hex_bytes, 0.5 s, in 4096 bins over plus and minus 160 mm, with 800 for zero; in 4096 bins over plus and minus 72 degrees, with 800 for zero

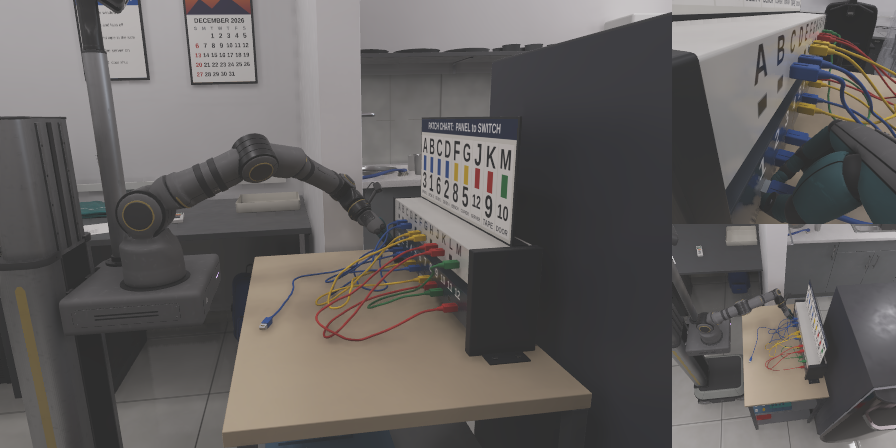R 144 328 1128, 64 76 5, 4 4 -100, 2, tips 12 29 104, 13 49 105, 6 38 53. Base. Camera 394, -1 23 97, 100 3 0

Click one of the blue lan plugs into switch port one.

8467EA8387F9803862FFF8168967798287657668008008007FC7FF800
